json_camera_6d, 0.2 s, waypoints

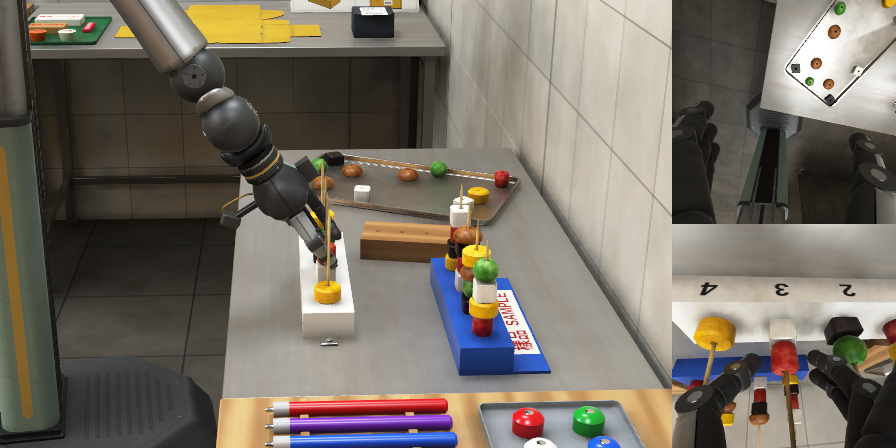R -17 35 1609, 53 73 42, -18 -39 90, 45, tips 0 -32 145, 23 106 126, 0 31 147, -23 33 146. L -42 -503 2107, -1 93 37, 19 37 -91, 126, tips 0 76 145, 23 -74 147, 0 -74 147, -23 -74 147. Base. Camera 717, 0 -93 -37
{"right": {"position": [-0.017, 0.035, 1.609], "rotation": [-0.826, 0.559, 0.077, -0.180, -0.390, 0.903], "gripper": 0.045, "thumb": [0.000, -0.032, 0.145], "index": [0.023, 0.106, 0.126], "middle": [0.000, 0.031, 0.147], "ring": [-0.023, 0.033, 0.146]}, "left": {"position": [-0.042, -0.503, 2.107], "rotation": [0.981, -0.064, 0.181, 0.192, 0.366, -0.911], "gripper": 0.126, "thumb": [0.000, 0.076, 0.145], "index": [0.023, -0.074, 0.147], "middle": [0.000, -0.074, 0.147], "ring": [-0.023, -0.074, 0.147]}, "base": [0.000, 0.000, 0.000]}

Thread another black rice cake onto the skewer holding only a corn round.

{"right": {"position": [-0.023, 0.026, 1.604], "rotation": [-0.825, 0.559, 0.077, -0.180, -0.390, 0.903], "gripper": 0.046, "thumb": [0.000, -0.032, 0.145], "index": [0.023, 0.106, 0.126], "middle": [0.000, 0.031, 0.147], "ring": [-0.023, 0.033, 0.147]}, "left": {"position": [-0.042, -0.503, 2.107], "rotation": [0.981, -0.065, 0.181, 0.192, 0.367, -0.910], "gripper": 0.126, "thumb": [0.000, 0.076, 0.145], "index": [0.023, -0.074, 0.147], "middle": [0.000, -0.074, 0.147], "ring": [-0.023, -0.074, 0.147]}, "base": [0.000, 0.000, 0.000]}
